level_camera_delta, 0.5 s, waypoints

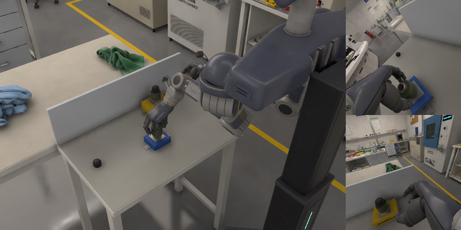R 41 946 1378, -72 70 -5, -6 0 100, 29, tips 15 16 124, 15 77 125, 7 44 74, -10 40 66, -22 39 59. L -70 1035 1144, 0 100 0, 88 0 48, 53, tips 15 -13 124, 24 -81 125, 7 -81 126, -10 -40 66, -22 -39 60. Base. Camera 1119, 0 64 76, 100 0 0

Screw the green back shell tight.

R500500500500500500501t500500500i500500500m500500500r500500500l500500500 L499497501500410499501t500501500i500500500m500499500r500500500l500500500 B500500500
